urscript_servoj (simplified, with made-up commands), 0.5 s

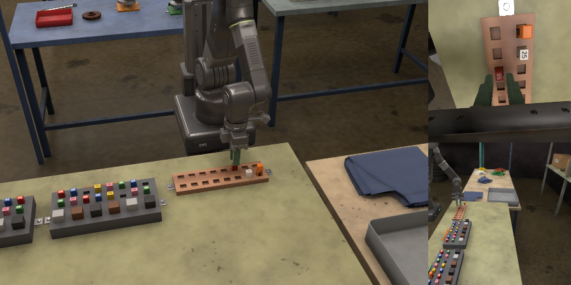R joints -9 26 117 -1 37 -80, 387 -15 59, 0 -1 -100, 100 -1 0, 21. Torso joints 510. Base. Camera 1478 -339 971, -78 18 -60, 23 97 0
servoj([-0.1587, 0.4488, 2.0439, -0.0104, 0.6474, -1.3941])
rq_move(207)
set_torso([0.510])
set_base([0.000, 0.000, 0.0000])

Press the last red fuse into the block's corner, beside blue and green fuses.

servoj([-0.1571, 0.5029, 2.0581, -0.0115, 0.5799, -1.3942])
rq_move(255)
set_base([0.000, 0.000, 0.0001])
